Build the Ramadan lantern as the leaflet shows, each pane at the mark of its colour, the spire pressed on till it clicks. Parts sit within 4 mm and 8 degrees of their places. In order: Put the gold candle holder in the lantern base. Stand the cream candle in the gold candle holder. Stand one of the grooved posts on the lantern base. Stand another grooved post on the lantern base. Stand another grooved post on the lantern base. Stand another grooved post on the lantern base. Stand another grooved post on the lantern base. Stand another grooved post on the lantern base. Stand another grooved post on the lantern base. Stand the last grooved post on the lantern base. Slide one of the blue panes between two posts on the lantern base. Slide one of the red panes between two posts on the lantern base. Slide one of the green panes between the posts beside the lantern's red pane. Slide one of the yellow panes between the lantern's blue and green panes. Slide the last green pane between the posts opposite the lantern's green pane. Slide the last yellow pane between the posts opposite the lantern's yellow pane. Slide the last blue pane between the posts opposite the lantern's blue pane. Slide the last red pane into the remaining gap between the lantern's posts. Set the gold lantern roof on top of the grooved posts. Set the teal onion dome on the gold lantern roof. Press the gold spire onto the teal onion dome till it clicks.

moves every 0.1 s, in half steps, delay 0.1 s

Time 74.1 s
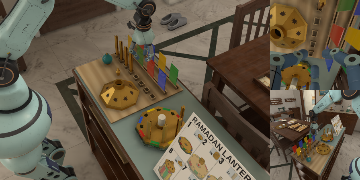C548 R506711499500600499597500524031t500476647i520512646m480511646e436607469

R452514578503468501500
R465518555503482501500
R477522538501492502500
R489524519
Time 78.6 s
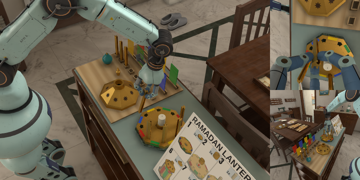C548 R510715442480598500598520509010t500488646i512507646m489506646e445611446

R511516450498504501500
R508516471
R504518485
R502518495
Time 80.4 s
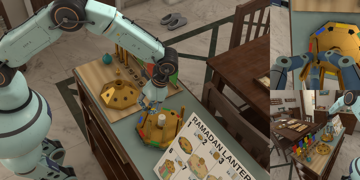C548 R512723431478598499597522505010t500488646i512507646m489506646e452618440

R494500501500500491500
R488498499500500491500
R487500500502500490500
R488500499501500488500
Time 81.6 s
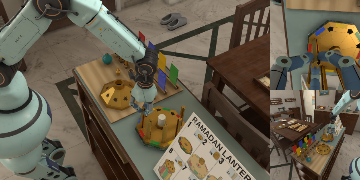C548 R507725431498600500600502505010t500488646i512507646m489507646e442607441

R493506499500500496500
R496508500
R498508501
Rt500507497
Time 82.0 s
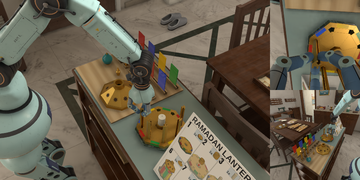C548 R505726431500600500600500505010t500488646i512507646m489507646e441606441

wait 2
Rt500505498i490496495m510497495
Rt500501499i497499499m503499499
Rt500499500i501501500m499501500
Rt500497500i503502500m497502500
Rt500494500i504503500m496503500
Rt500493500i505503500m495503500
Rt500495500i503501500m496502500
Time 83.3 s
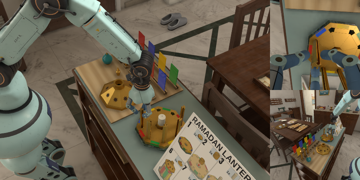C548 R505727431500600500600500505024t500480646i517510646m483510646e441606441

R499464503t500496500i503501500m497501500
R498452514
R495452531500498500500
R488460566500494500500
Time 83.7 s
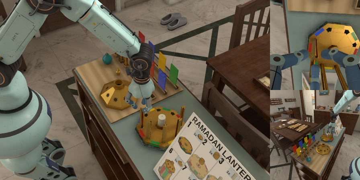C548 R505718434500600500600499506030t500477646i520511646m480511646e436602442

R482470598500490500500
R478478618500486500500
R477484625501482502500
R478490623501480502500
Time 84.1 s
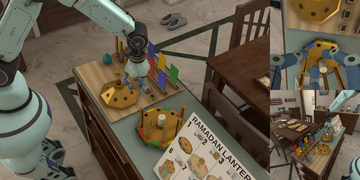C548 R501712455501600500599499514031t500476646i520511646m480511646e431599450

R479492624500478500500
R478494627502478499500
R477496625503480501500
R477498625501480502500
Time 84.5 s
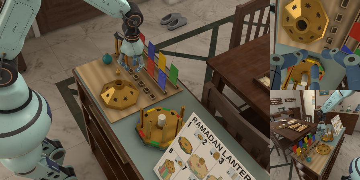C548 R496711483501600500596499530031t500476646i520511646m480511646e428598460

R479500624501480502500
R477504625503480501500
R478508623502482499500
R483510609502484499500
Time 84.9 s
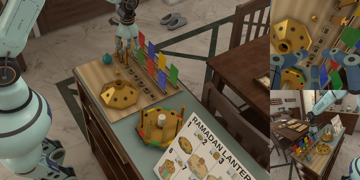C548 R490711513500600499589500545031t500476646i520511646m480511646e428603474

R485514590502490499500
R489518563503496501500
R493522544501498502500
R497524521
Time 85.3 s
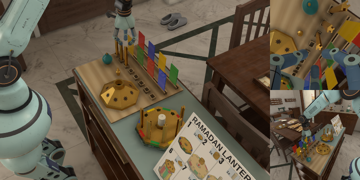C548 R488715528500600499587500549031t500476646i520511646m480511646e429608482

R498522505502498499500
R500518500
R499514498
R500508500
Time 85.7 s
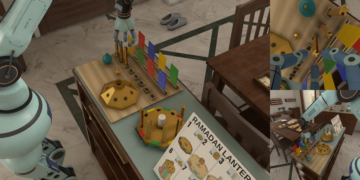C548 R487719529500600500587500550031t500476646i520511646m480511646e430609483

hold
hold
R500520500
R500538500t500504500i497498500m503498500
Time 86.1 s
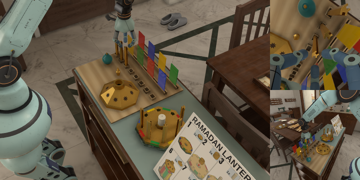C548 R488720529500600500587500550031t500476646i520511646m480511646e431609484

R500540500t500503499i496498498m504498498
R500528500t500504500i497499500m503498500
R499514498t500502500i496498499m504498499
Rt500501501i500500501m500500501
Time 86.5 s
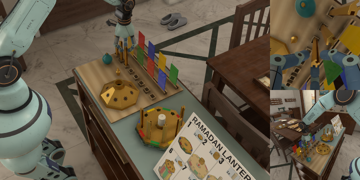C548 R488727529500600500587500550024t500480646i517510646m483510646e433612486

Rt500502499i496498499m503498499
Rt500504501i498499501m502499501
Ri497498501m503498501
Rt500503501i497498501m503499501
Rt500505500i496498500m504498500
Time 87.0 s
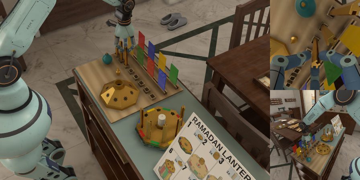C548 R487727529500600500587500550017t500484647i514508646m486508646e433613486

Rt500506500i495497500m505497500
Rt500504500i499500500m501500500
Rt500503498i494497497m506497497
Rt500506495i489494493m511494493
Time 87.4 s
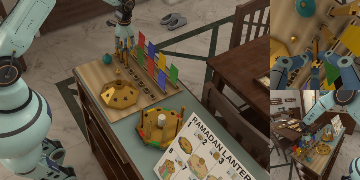C548 R487727529500600500587500550012t500487648i513508648m487508648e433612486

Rt500509494i486491491m514492491
Ri487492492m513493492
Ri487494493
Rm512494493
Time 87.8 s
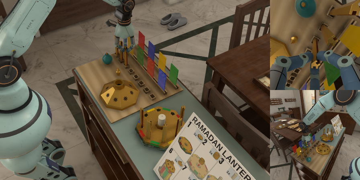C548 R487728529500600500587500550010t500488646i512506646m488506646e433613486

hold
R500498500
R500484500
R504466498500502500500
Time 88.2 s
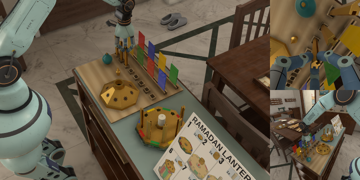C548 R487727529500600500587500550010t500488646i512506646m488506646e433613485

R511456486500506500500
R517456467500512500500
R532464444500530500500
R541474426498550501500
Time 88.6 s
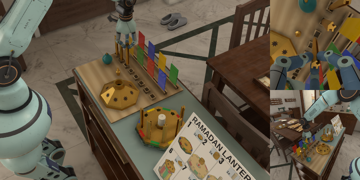C548 R492717522500600500592500539010t500488646i512506646m488506646e432608480

R542484428498560501500
R537490435500566500500i486495493m513495493
R532492439500568500500
R532492439499568498500
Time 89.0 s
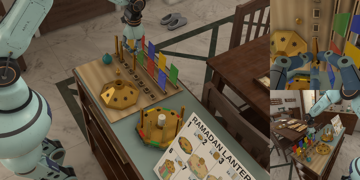C548 R499715509500600500600500498010t500488646i512506646m488506646e434607474

R535494440497566499500
R535496440498566501500
R533496441500566500500
R532496439499568498500
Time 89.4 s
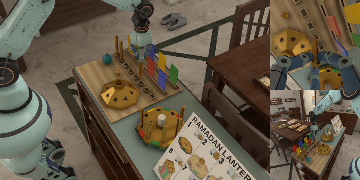C548 R507714496499600500586501449010t500488646i511507646m488506646e437607469

R532496439499568498500
R533498441501566497500
R535498440503566496500
R533498441506566495500
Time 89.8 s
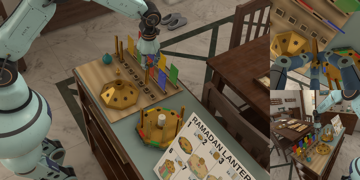C548 R514713483501600501551500414010t500488646i511507646m488506646e440608463

R532500439511566495500
R532500439513564494500
R532500439514564493500
R530502440515566495500t500508496i486494492m514496493
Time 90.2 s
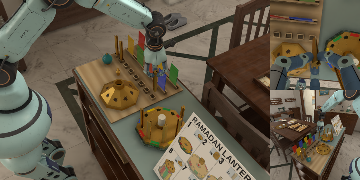C548 R521713469507599508503508400010t500488646i511507646m488506646e442608456

R530504440516564496500
R532504439515564499500
R537506435514560502500
R539510431513552503500
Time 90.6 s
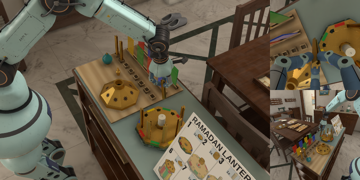C548 R528714456513598515456519412010t500488646i512507646m489507646e444609448

R533514441508536503500
R525514456503522501500
R515516472500510500500
R508518485500504500500
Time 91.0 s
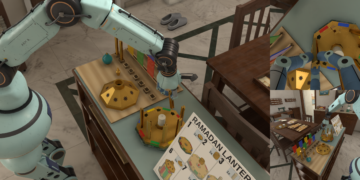C548 R535717445515597516436523426010t500488646i512507646m489507646e449614442

R503516492
R501512497
R500508500
hold
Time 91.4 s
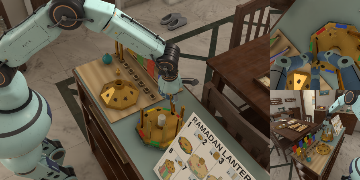C548 R536720443515597516435522427010t500488646i512507646m489507646e451617441

hold
Rt500507497i485495492m513494493
hold
R500504500
R501510502498500501500
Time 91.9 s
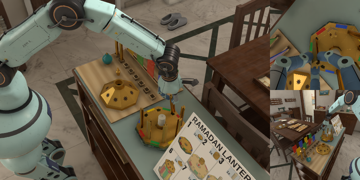C548 R536720443515597516435522427010t500488646i511507646m488507646e451617441

R501512502
R500508500
R499506498
R497504495
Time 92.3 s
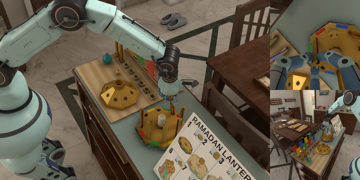C548 R536722443515598516435522427010t500488646i511507646m488507646e452618441

R494502492
R496500497497500504500
R503500505494500505500
R507500510492500506500
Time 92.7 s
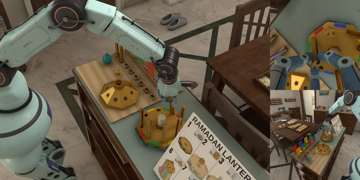C548 R535723443513598514435520427010t500488646i511507646m488507646e452618441

R509500509492500506500
R509502509493500508500
R509504509493500508500
R509504509492500506500
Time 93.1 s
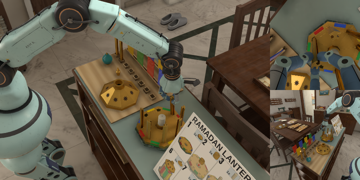C548 R537723444508599509434512426010t500488646i511507646m488507646e455622444

R509506509492500506500m514496493
R499500498500500500500
hold
hold
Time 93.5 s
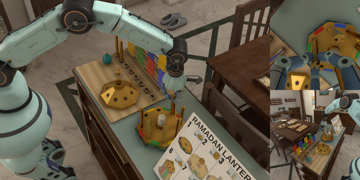C548 R538722445506600506434508425010t500488646i511507646m488507646e456623445

hold
R501502502498500501500
hold
hold
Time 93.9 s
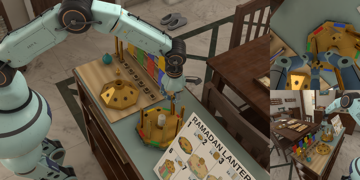C548 R538723445506600506434509425010t500488646i511507646m488507646e455622444

R500498500498500501500
R500494500500500500500
R496492496510500493500
R489490487519500484500
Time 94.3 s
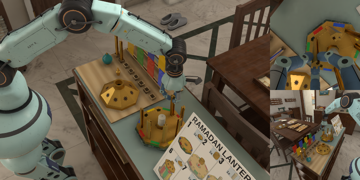C548 R537722445507600507434509425010t500488646i511507646m488507646e454621444

R490492489513500487500
R496496496
hold
hold
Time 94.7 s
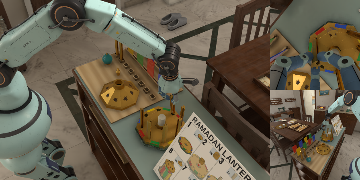C548 R536721443514598514435520426010t500488646i511507646m488507646e451617442

hold
R499504498502498499500
R500510500504496498500
R500510500504498498500
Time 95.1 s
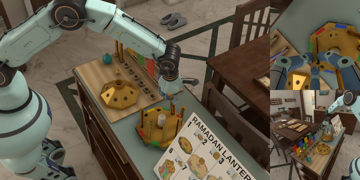C548 R536721443514598515436521426010t500488646i511507646m488507646e452618441

R500508500
R498506496
R495504494
hold
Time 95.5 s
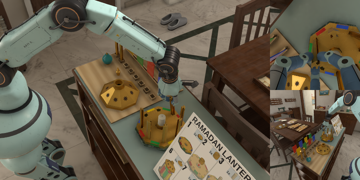C548 R536723443515598516436522426010t500488646i511507646m488507646e452618441

R501500502497500504500
R505500506495500507500
R509500509491500509500
R509500509490500507500
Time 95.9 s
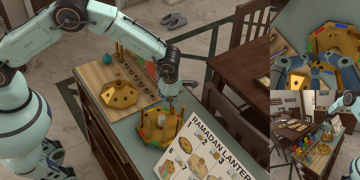C548 R536723443513598514436519426010t500488646i511507646m488507646e453619441

R507500510492498506500
R507502510492498506500
R509502509492500506500
R509502509492502506500
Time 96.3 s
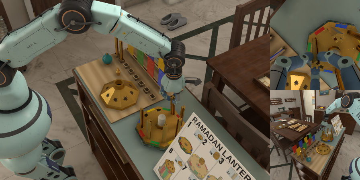C548 R538724445506600507436510424010t500488646i511507646m488507646e456624444

R508504507494500505500
R508506507494500505500
R506504508494500505500
R506506508496500504500
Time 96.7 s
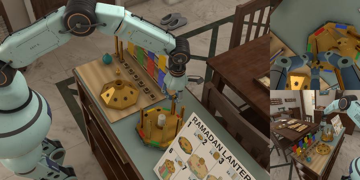C548 R540724447502600502435503424010t500488646i511507646m488507646e459628446

R506506508496500504500
R504508504t500506497m514494492
R503510501
hold
